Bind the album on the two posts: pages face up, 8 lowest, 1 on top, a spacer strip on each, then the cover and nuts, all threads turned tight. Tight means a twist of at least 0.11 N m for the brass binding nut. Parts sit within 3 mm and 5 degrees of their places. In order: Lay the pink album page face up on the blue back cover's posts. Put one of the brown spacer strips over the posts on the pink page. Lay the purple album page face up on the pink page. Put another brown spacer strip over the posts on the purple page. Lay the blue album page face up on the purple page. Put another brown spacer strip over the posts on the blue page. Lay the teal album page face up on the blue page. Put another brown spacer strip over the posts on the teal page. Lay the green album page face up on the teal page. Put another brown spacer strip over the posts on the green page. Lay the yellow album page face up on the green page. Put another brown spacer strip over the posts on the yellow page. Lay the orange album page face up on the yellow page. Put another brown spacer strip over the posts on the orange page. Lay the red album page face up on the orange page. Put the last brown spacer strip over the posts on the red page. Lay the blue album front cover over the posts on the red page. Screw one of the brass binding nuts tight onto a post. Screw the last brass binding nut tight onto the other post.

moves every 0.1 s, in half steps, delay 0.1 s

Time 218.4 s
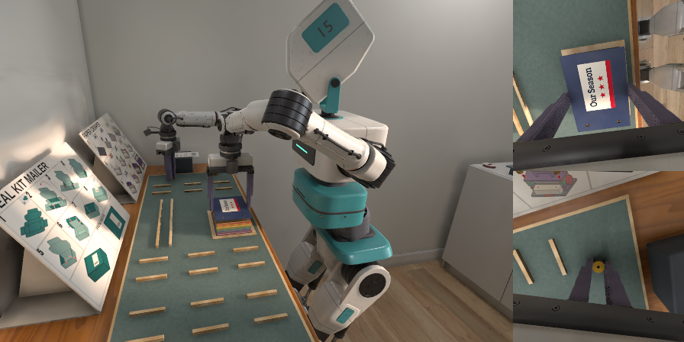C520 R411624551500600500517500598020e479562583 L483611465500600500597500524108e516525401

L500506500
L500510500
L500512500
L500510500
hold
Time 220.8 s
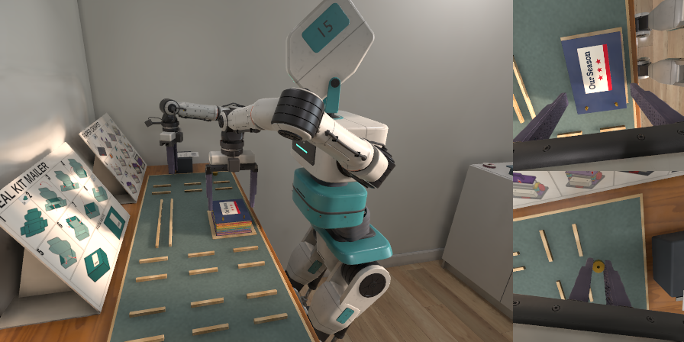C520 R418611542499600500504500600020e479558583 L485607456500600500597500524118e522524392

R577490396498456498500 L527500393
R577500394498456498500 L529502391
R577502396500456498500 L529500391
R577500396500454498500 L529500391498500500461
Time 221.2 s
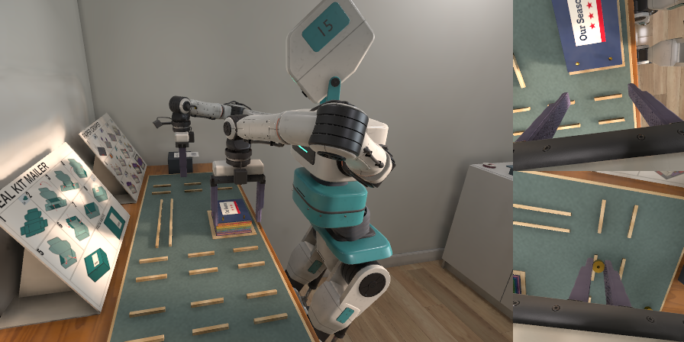C520 R432607523499600500475500597020e478556579 L490607436499600501597500524110e538528374

R577500396498454498500 L526500395
R577500396498456500500 L525502405e570530466
R577502396500456500500 L518500420
R577500396500456498500 L512498447
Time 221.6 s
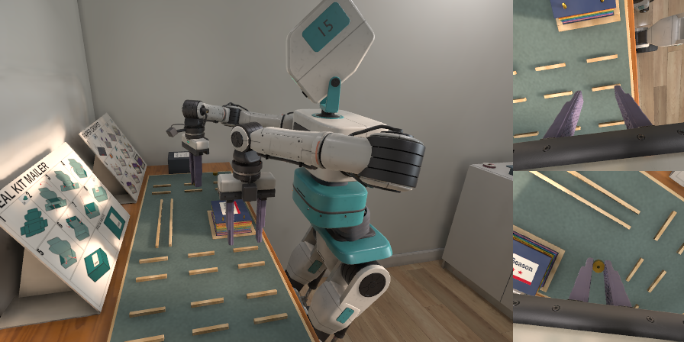C520 R449607500500600500444500583020e474556566 L496607412499600501597500524060e556536362

R577500396498456498500e495486414 L506500473
R576500398498456500500e501486415 L502500490
R574500400498456500500e506496408
R567500407498462500500
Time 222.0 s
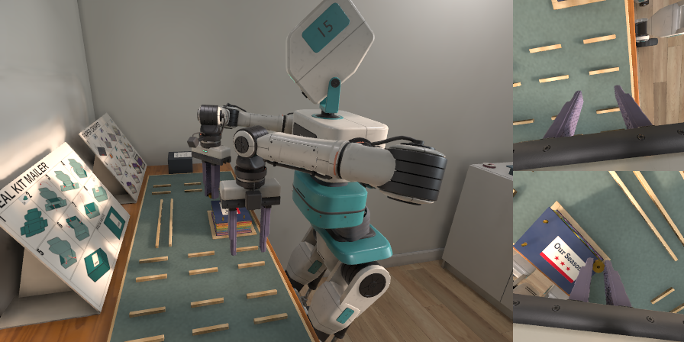C520 R468607474500600501417500556020e473553547 L499607402499600501597500523060e562539360

R556500424498468500500
R536498451498478500500
R518500474498490500500
R505500491
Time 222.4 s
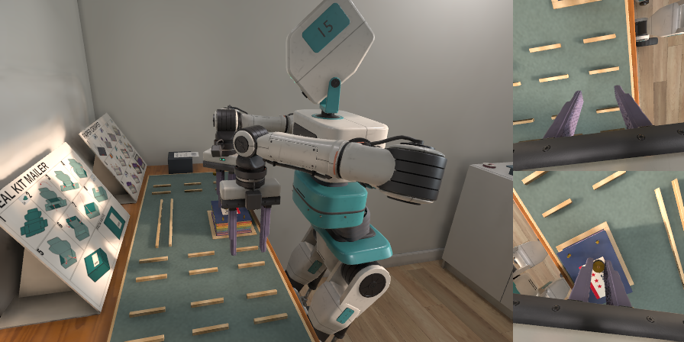C520 R481607457500600500406500534020e475553531 L499607402500600500597500524060e561539360

R500500498500498500500
hold
hold
hold
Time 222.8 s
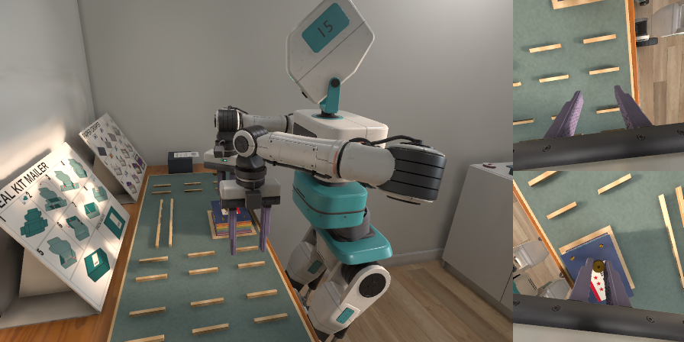C520 R481607456500600500405500532020e476553530 L498607402500600500597500524060e561539360

R499500496
R496500487
R492502474
R489504468
R490504472
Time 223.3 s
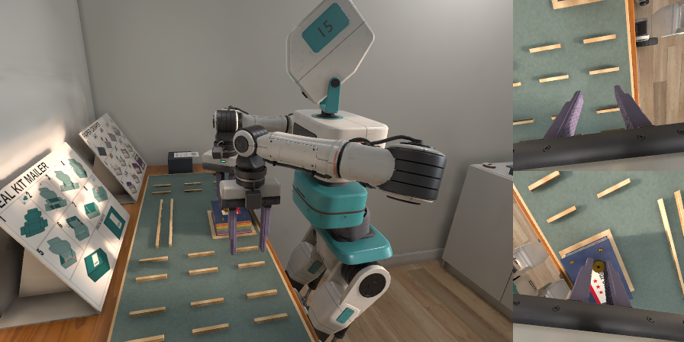C520 R480607453500600500405500532020e477553527 L499607402500600500597500524060e561539360

R493504483
R495506491
R497508495
R499508496
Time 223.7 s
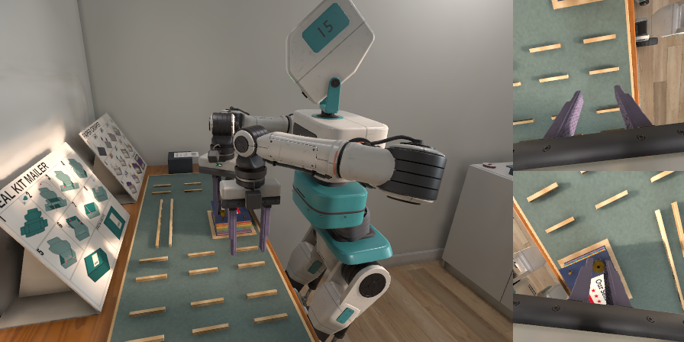C520 R479608449500600500405500532020e478553523 L499607402500600500597500524060e561539360

R501508496
R500508498
R500506500
hold
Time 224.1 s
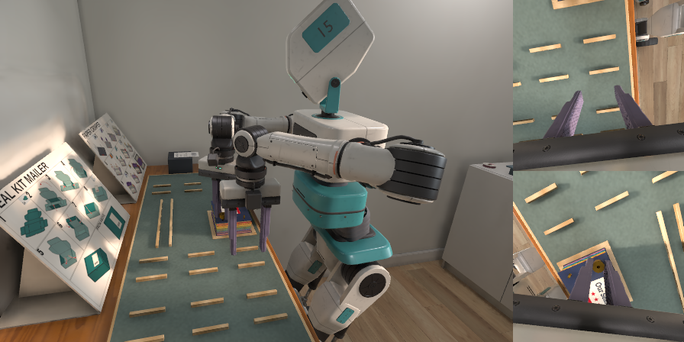C520 R478610448500600500405500532020e478554522 L499607402500600500597500524060e561539360

hold
hold
R500504500
R500508500500506500500
R500506500500536500500
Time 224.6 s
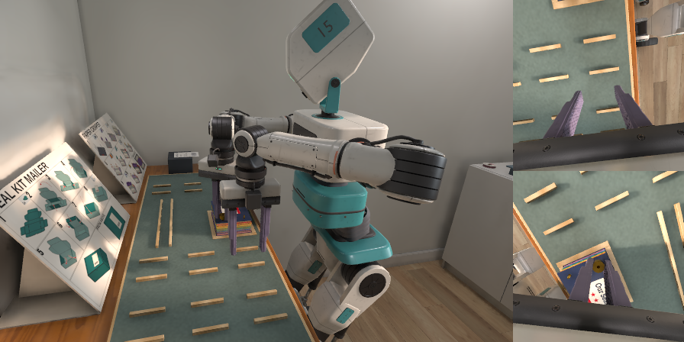C520 R478611448500600500405500532021e478554522 L499607402500600500597500524060e561539360

R500502500500572500500
R500502500500596500500
R500502500500608500500
R500502500500614500500
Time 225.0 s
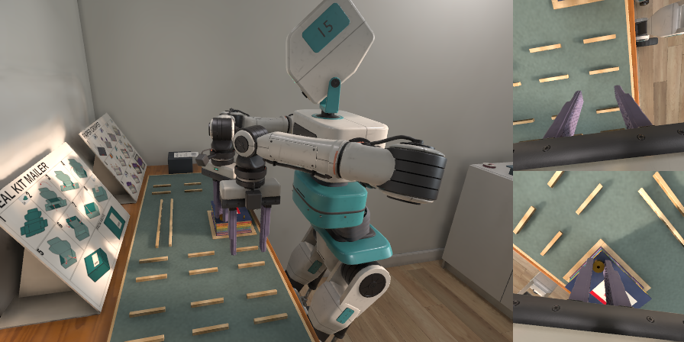C520 R478611448500600500430500572020e478554522 L499607402499600500597500524060e561539360

R500502500500616500500
R500502500500616500500
R500502500500616500500
R500502500500616500500
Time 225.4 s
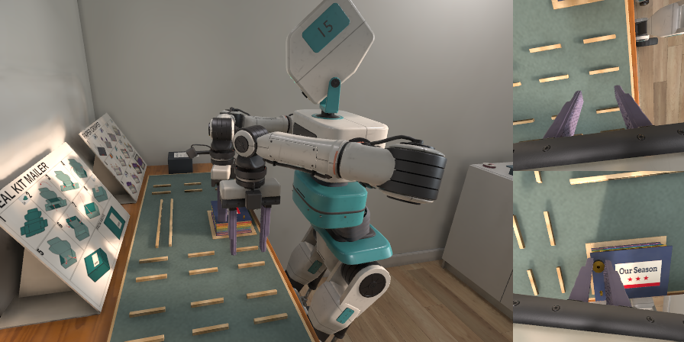C520 R478611448500600500511500599020e478553523 L499607402500600500597500524060e561539360

R500502500500614500500
R500502500500614500500
R500502500500616500500
R500502500500616500500
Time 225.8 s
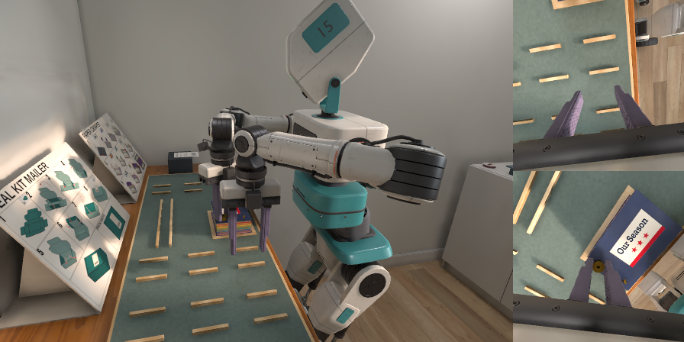C520 R478611448500600500583500555020e478552523 L499607402499600500597500524060e561539360

R500502500500616500500
R500502500500616500500
R500502500500614500500
R500502500500614500500
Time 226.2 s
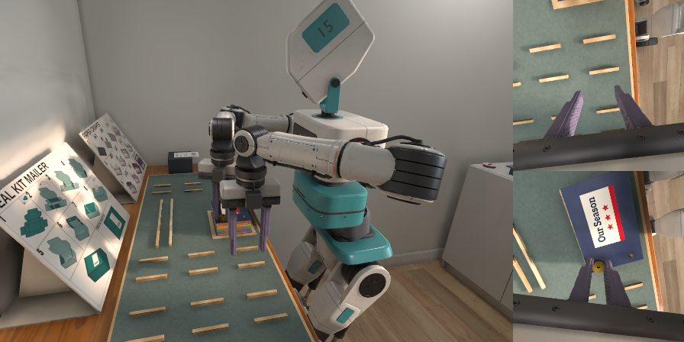C520 R479611448500600500596500470020e478551523 L499607402499600500597500524060e561539360

R500502500500616500500
R498502500500616500500
R498502500500616500500
R498502500500616500500
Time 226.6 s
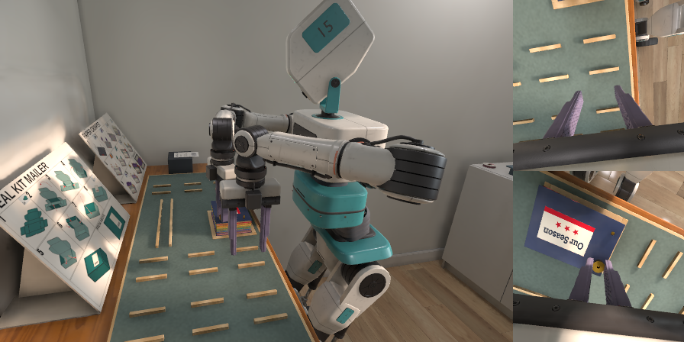C520 R479611448500600500538500408020e478549523 L499607402499600500597500524060e561539360

R498504500500614500500
R498504500500614500500e500500500
R500504500500614500510
R500504500500604500500
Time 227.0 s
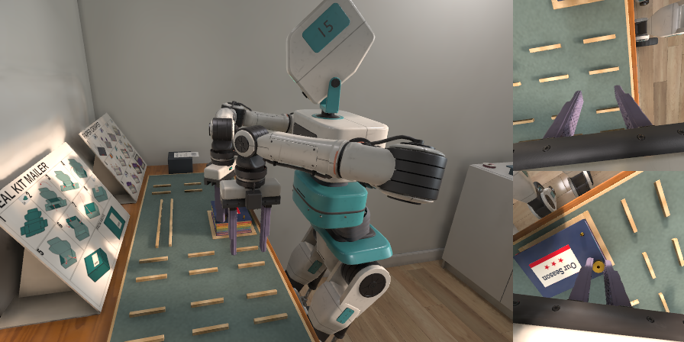C520 R479611448500600500454500411020e479548523 L499607402499600500597500524060e561539360

R500504500500580500500
R500504500500514500500
R500502500500446500500
R500498500500406500500
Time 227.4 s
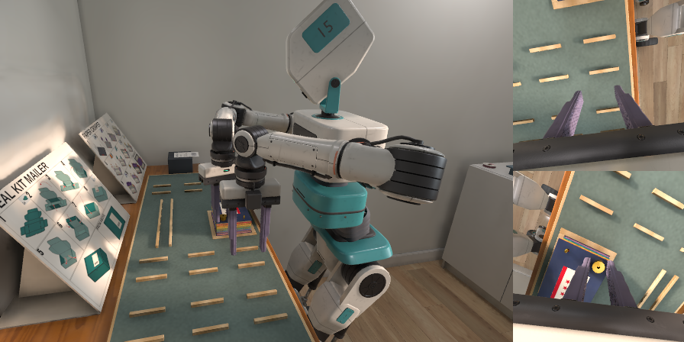C520 R479612448500600500414500448031e479547523 L499607402500600500597500524060e561539360

R500498500500390500500
R500500500500386500500
R500500500500384500500
R500500500500384500500
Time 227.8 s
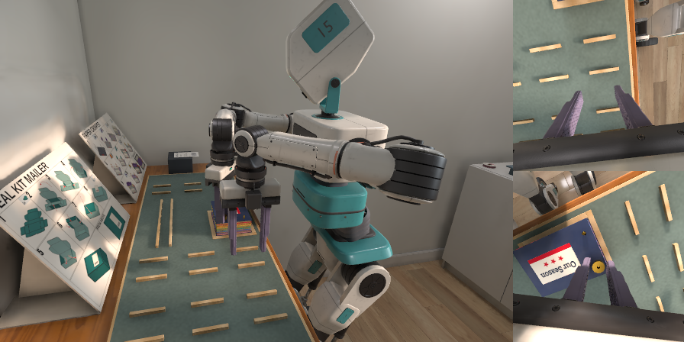C520 R479612448500600500480500402030e479549523 L498607402500600500597500524060e561539360

R500500500500384500500
R500498500500384500500
R500498500500384500500
R500500500500386500500
